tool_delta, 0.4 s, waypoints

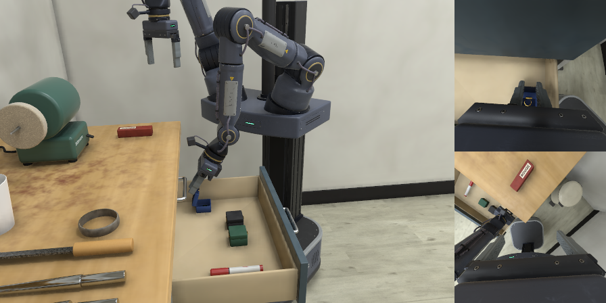R -203 171 1133, 0 100 0, -77 0 63, 110. L -130 565 1040, -54 84 -3, -6 0 100, 24. Camera 647, -1 39 92, 100 3 0

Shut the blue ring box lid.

R500500500500500500500 L468500495
